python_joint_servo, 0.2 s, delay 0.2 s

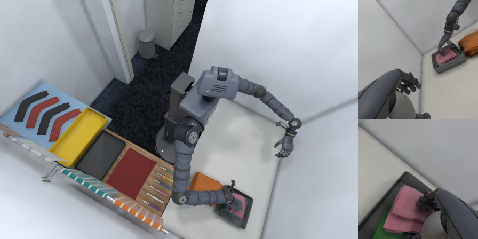R joints 44 53 -67 90 34 -40 45, 597 -294 862, 9 1 -100, 99 12 9, 64, tips 15 7 124, 21 87 125, 4 86 125, -12 87 121, -27 90 109. L joints 62 36 -52 73 100 -62 -48, 642 140 1052, 10 -26 -96, -35 89 -28, 55, tips 15 -12 124, 21 -81 125, 4 -82 125, -13 -82 122, -28 -84 109. Torso joints 781. Base. Camera 96 -499 2085, -12 37 -92, 82 56 12
right.servo_j([0.773, 0.929, -1.173, 1.574, 0.593, -0.703, 0.788])
right.gripper.move(0.064)
right.move_thumb(0.015, 0.007, 0.124)
right.move_index(0.021, 0.087, 0.125)
right.move_middle(0.004, 0.086, 0.125)
right.move_ring(-0.012, 0.087, 0.121)
right.move_little(-0.027, 0.090, 0.109)
left.servo_j([1.075, 0.634, -0.910, 1.271, 1.740, -1.090, -0.844])
left.gripper.move(0.055)
left.move_thumb(0.015, -0.012, 0.124)
left.move_index(0.021, -0.081, 0.125)
left.move_middle(0.004, -0.082, 0.125)
left.move_ring(-0.013, -0.082, 0.122)
left.move_little(-0.028, -0.084, 0.109)
torso.move(0.781)
base.move(0.000, 0.000, 0.000)

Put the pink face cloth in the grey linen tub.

right.servo_j([0.781, 0.941, -1.177, 1.593, 0.621, -0.729, 0.776])
right.gripper.move(0.065)
right.move_thumb(0.015, 0.007, 0.125)
right.move_index(0.021, 0.086, 0.125)
right.move_little(-0.027, 0.089, 0.109)
left.move_ring(-0.013, -0.081, 0.121)
left.move_little(-0.027, -0.084, 0.109)
